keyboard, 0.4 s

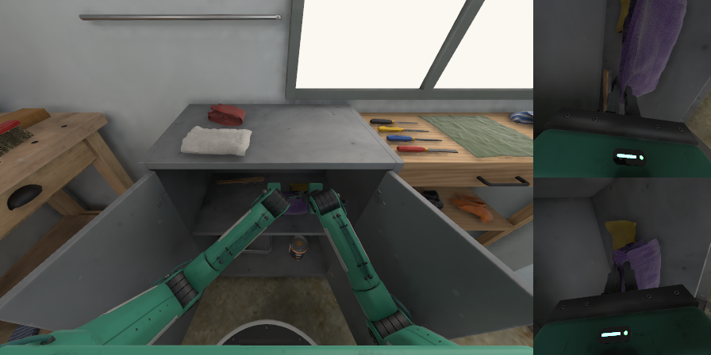R 182 570 513, 1 68 74, 1 74 -68, 9. L 28 566 511, 1 66 75, 0 75 -66, 10. Base. Head 0 42. Camera 1202, 0 67 74, 100 0 0

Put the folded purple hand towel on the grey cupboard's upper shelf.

R> f19 w38 k2 x2 L> d1 f18 w39 k2 x2
